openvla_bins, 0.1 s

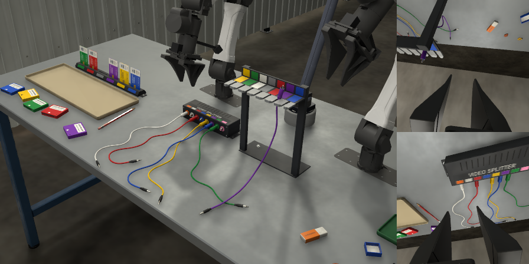R -34 -164 1506, -24 94 26, 71 35 -60, 50. L 314 -123 1073, -59 81 5, 54 44 -71, 40. Camera 769, -1 -86 -51

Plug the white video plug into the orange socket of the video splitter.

done
